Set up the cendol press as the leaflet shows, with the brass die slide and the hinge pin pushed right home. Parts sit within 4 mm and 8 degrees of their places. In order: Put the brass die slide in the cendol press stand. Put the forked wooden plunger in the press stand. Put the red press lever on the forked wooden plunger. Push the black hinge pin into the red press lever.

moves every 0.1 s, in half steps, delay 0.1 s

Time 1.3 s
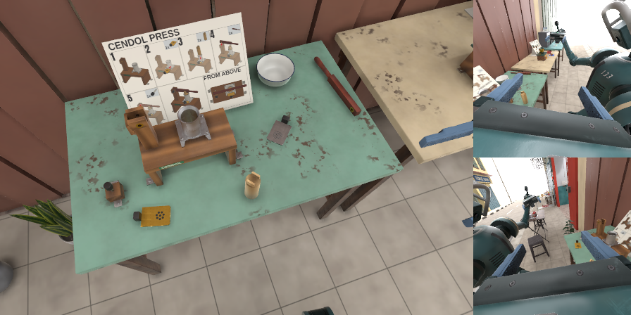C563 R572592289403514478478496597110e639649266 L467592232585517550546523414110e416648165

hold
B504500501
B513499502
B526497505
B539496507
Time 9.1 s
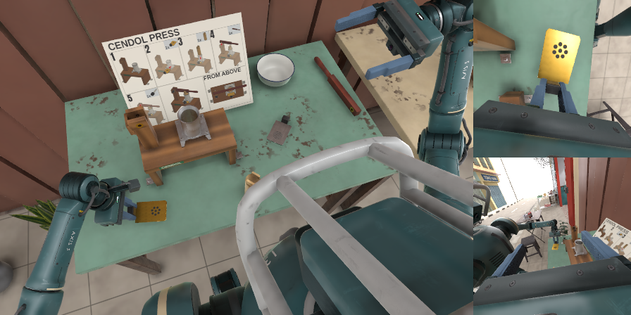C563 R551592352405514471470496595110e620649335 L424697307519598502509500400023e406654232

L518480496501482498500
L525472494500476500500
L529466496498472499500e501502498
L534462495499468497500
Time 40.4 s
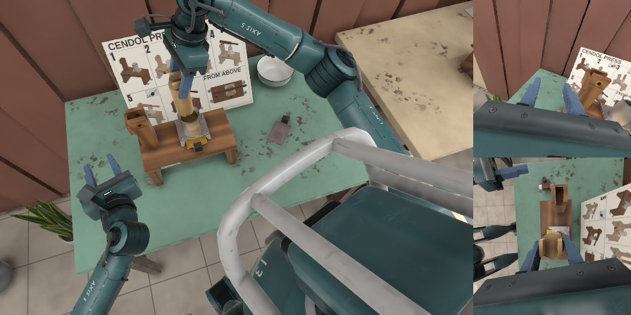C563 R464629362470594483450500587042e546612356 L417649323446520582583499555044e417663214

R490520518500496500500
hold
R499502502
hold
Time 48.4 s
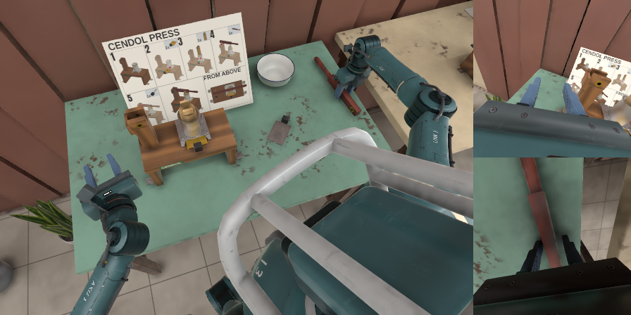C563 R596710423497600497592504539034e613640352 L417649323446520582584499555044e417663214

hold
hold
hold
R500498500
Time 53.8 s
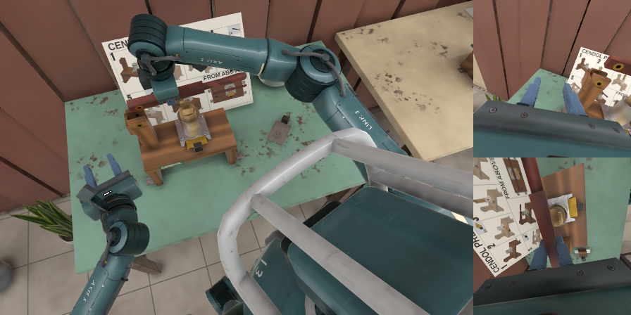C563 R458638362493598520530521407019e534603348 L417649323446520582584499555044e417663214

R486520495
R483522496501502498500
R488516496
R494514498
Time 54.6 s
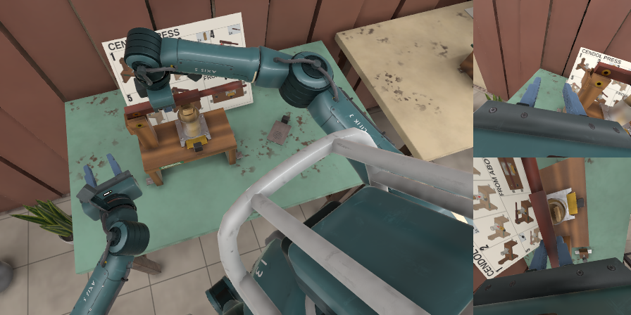C563 R455644361493598520528521406019e532606347 L417649323446520582584499555044e417663214

R502506497493500495500
R500506497488500496500
R500508500482500495500
R499510502479500492500
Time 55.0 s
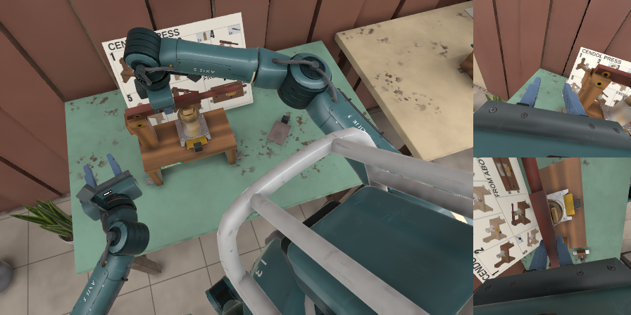C563 R455646361496599513528514405019e530608345 L417649323446520582584499555044e417663214

R498510503480500493500
R500510503488500496500
R500514503494500498500
R499518502
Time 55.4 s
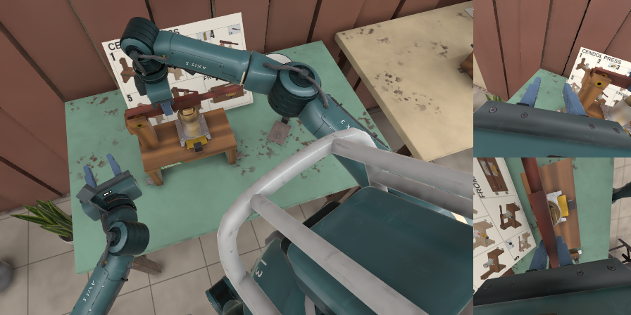C563 R455648361500600500529500404019e526609343 L417649323446520582583499555044e417663214

R499518502
R499514502501502498500
R497510500
R494506501
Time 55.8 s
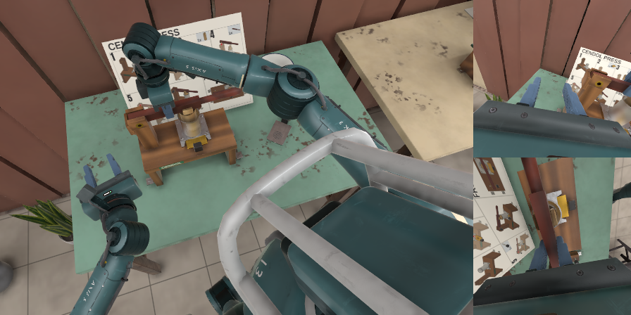C563 R455652361501600500529499404019e526611343 L417648323446520582584499555044e417663214

R493504500
hold
hold
R499500502500500500500
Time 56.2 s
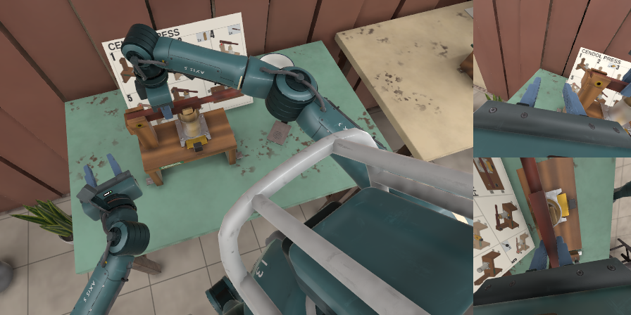C563 R454652361501600500529500404019e525611342 L417648323446520582584499555044e417663214

hold
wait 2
R500500500
hold
hold
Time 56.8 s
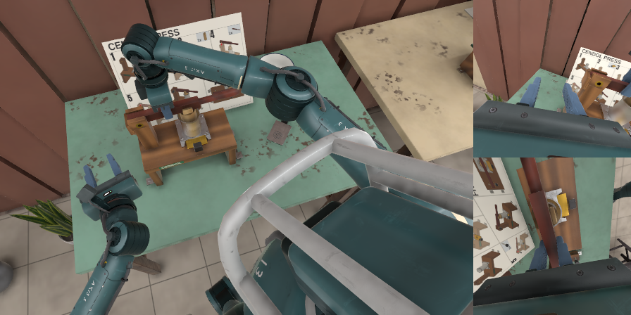C563 R454652361500600500530500404019e525611342 L417649323446520582584499555044e417663214

hold
R500500500500500500521
hold
hold
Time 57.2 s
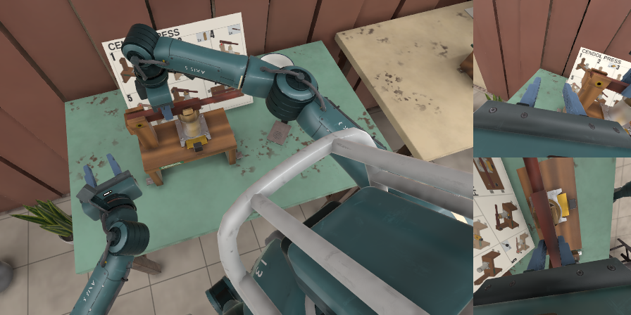C563 R454652361500600500530500404033e525611342 L417649323446520582584499555044e417663214

hold
hold
R500492500 L497508500495502497500
R498478499501502498500 L493522503489506495503
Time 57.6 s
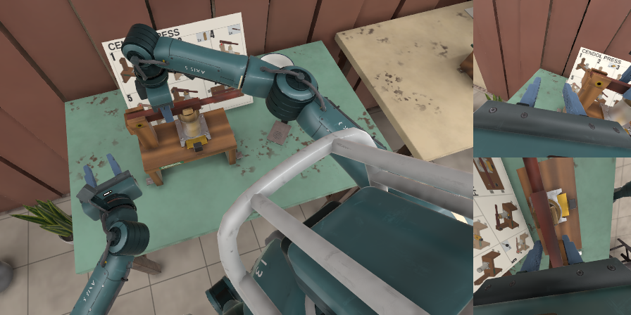C563 R454651361500600500529499404040e525611342 L417649323447522582584499555044e417662214

R503464500 L487534505481508492500
R510458502 L484544506475510490500
R526460511 L483548507474510489500
R540462516 L481552509470512487503
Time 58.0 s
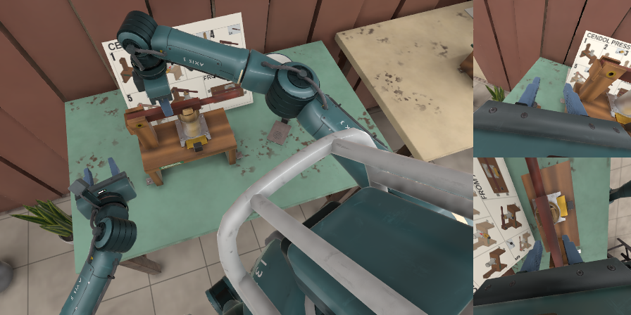C563 R456644361501600500529500404040e525607341 L414657324454536581587501550047e415659212

R558468521498500499500 L480554508469514485500
R574478527e577482547 L480556508468514487500
R586488531e593468546 L481556506468512487500
R592496533e596474541 L482552505470512487504
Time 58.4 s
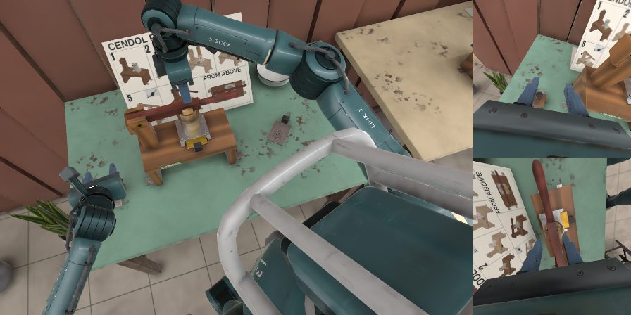C563 R472638367501600500529500404040e542601352 L409670326468561572592502540050e412654215

R593498534e596480533 L483544503474510489500
R593500534e596486526 L486538502478508489500
R595500535e591492520 L490528503483506493500
R595500535498500499500 L494518501489504495500
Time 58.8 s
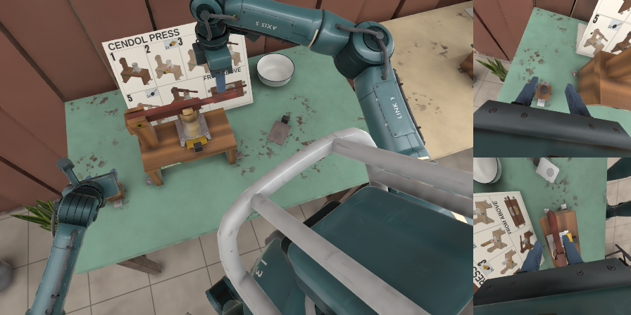C563 R493638375501600500529500404040e564598359 L406679326477575563594500534054e411653219

R593500534 L497508500494502498500
R593500534
R592500533 L500502500500500500500
R586500531
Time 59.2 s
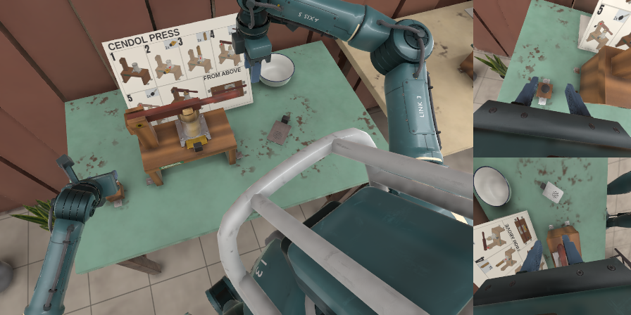C563 R513638383501600500529500404040e582600360 L406680327479577561595500532054e411653220

R574500527
R560498523
R545498517
R530500509
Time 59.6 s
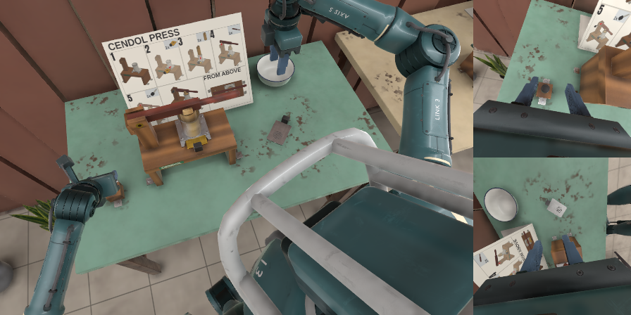C563 R527637388501600500529500404040e593602360 L405680327479576561595500533054e411653220

R517500504
hold
R500500503
hold
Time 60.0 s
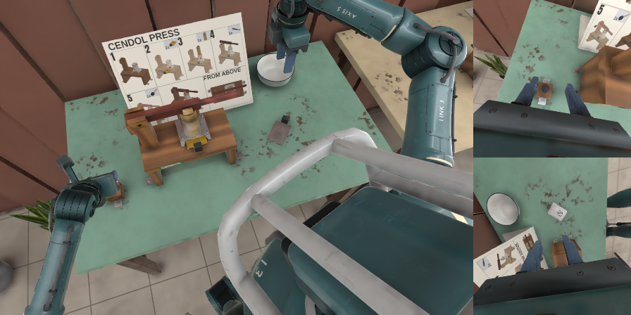C563 R529637389501600500529500404040e594603359 L405680327479576561595500533054e411653220

L500500500500500500492
L494506501
L490518500501500498494
L488532499
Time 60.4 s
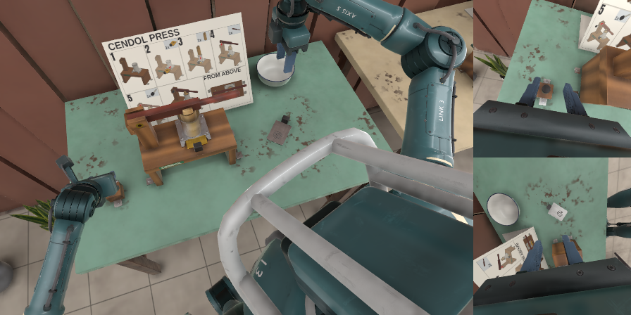C563 R529637389501600500529500404040e594603359 L405681327479576561595500533042e411653220

L490544500
L493548500502500501500
L497548500
L500536500
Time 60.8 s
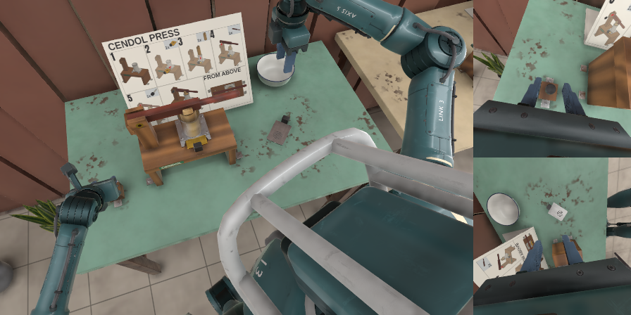C563 R529637389501600500529500404040e594603359 L403692327479576562595500533042e413656218

L500520500
L500508500
hold
hold
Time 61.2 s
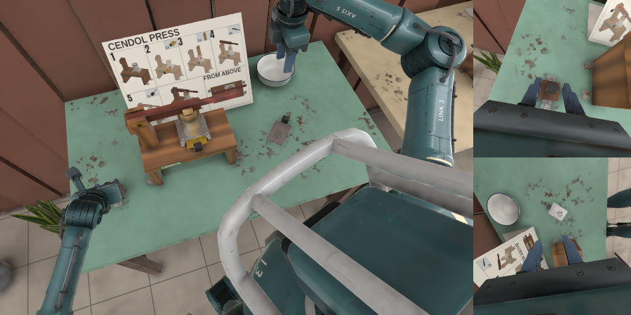C563 R529637389501600500529500404040e594603359 L403694327479576562595500533042e413657218

L500500500500500500460
L500500500500500500460
L500500500500500500462
hold
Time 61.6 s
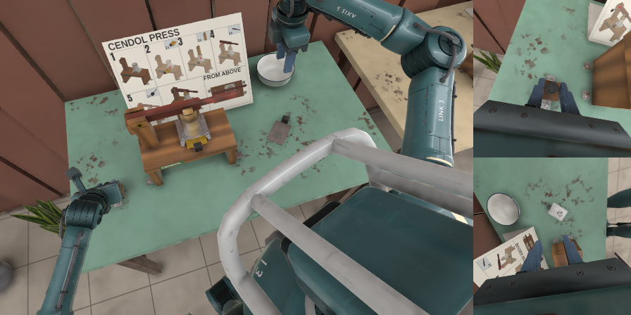C563 R529637389501600500529500404040e594603359 L403695327479576562595500533022e413657218

hold
hold
L500496500
L500482500
L500464500
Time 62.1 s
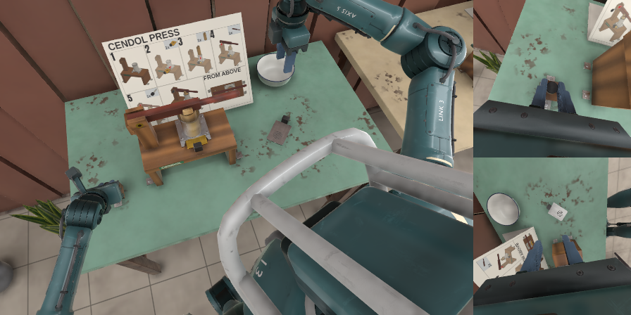C563 R529637389501600500529500404040e594603359 L403694327479576562595500533020e413656218

L500454500
L500452500
L500462500
L500474500
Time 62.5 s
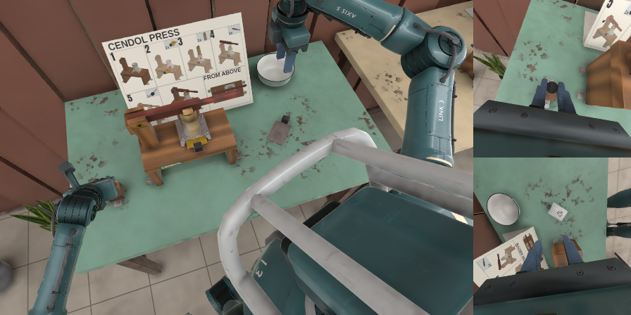C563 R529637389501600500529500404040e594603359 L403684327479576562595499533020e412653219

L500488500
hold
hold
L499496502503504507500
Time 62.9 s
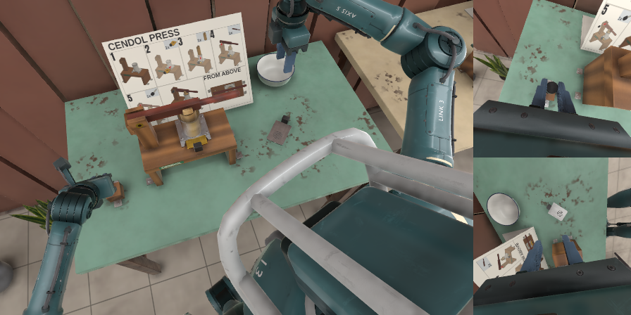C563 R529637389501600500529500404040e594603359 L403682327479576562595500533020e411653219

L500492503505510513500
L502488504506512519500
L502486504508514523500
L502484504509516526500
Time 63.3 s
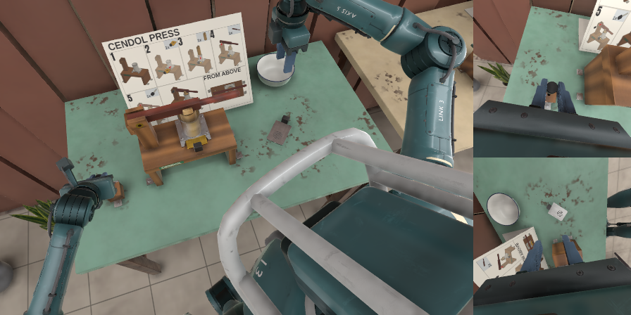C563 R529637389501600500529500404040e594603359 L403680327475571566596509526020e411652217

L502482504509518529500
L502482504511518530500
L502482504511518530500
L504482505510518527500
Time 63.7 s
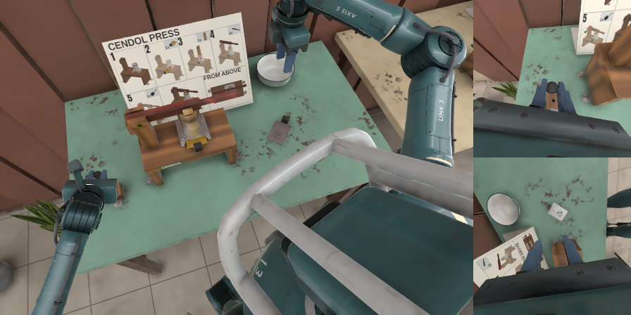C563 R529637389501600500529500404040e594603359 L403676328470560574595529514020e411651213

L504482505509518529500
L504482505511518530500e497486483
L504480505511518530500e493476485
L504480505511518530500e494476488
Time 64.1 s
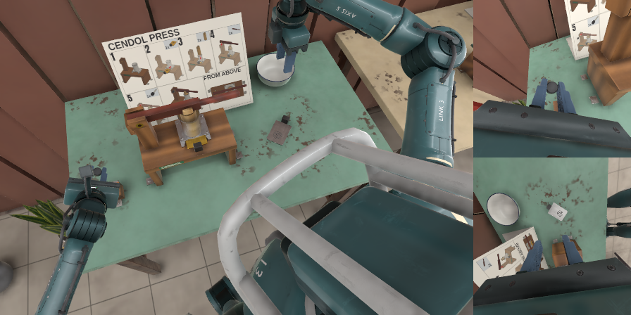C563 R529637389501600500529500404040e594603359 L404673329469549581588547506020e411650211

L507480505509518529500e495480489
L507482505509518529500e496482488
L505482503512518528500e498486489
L507482500512518528500e498484486
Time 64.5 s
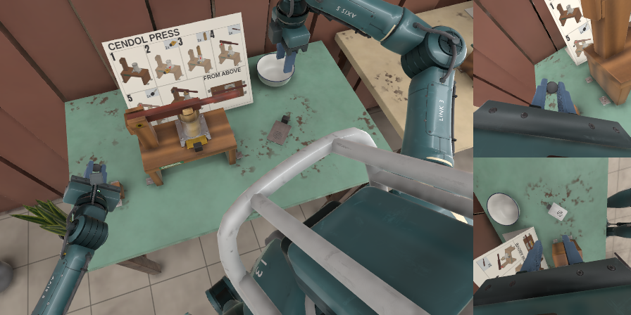C563 R529637389501600500529500404040e594603359 L405668330471535589574567498020e410644207

L511484495509518529500e497482483
L514486488506520529500e501484478
L518488481506520529500e501482474
L521492473505520528500e503480468
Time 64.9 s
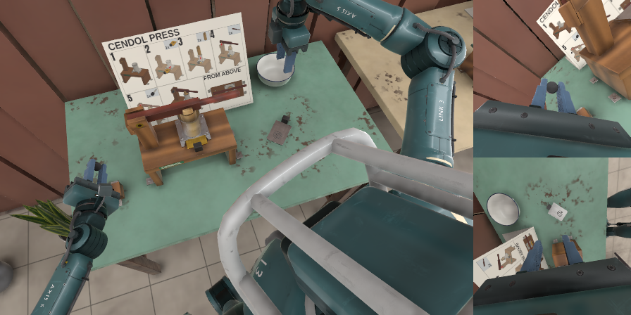C563 R529637389501600500529500404040e594603359 L408664329478523595556582493020e410640203

L525492468505522528500e508488464
L525494464505522528500e510490461
L526496462505522528500
L528496464505522528500
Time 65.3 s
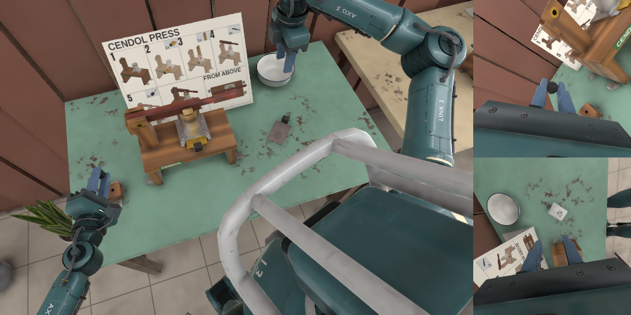C563 R529638389501600500529500404040e594603359 L414663321490517598536593488020e412638194

L528496464503522527500
L522496469502518521500
L521496478502514518500
L520496482503512517500e521530473
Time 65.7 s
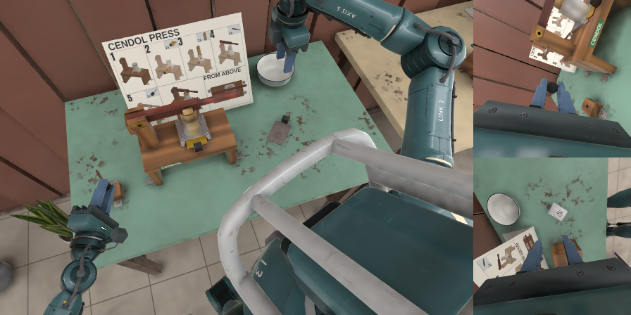C563 R529637389501600500529500404040e594603359 L419662314502515599516598485020e415637187

L520494485503514520500e534564473
L522494486502516526500e543582474
L525492496499518529500
L537482514499520529500
